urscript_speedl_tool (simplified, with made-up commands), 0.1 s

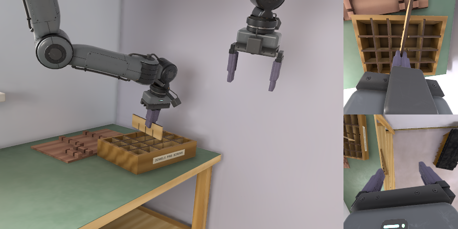R 205 84 829, 1 97 22, 90 9 -42, 94. L -54 301 1171, -18 96 23, 80 1 60, 5. Base. Camera 420, 2 22 98, 100 -8 0

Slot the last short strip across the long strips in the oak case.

right: speedl(in_tool([0.000, 0.000, 0.000, 0.00, 0.00, 0.00]), a=5)
right: rq_move(0)
left: speedl(in_tool([-0.043, 0.087, 0.002, 0.12, 0.02, -0.48]), a=5)
left: rq_move(255)
set_base([0.000, 0.000, 0.00])
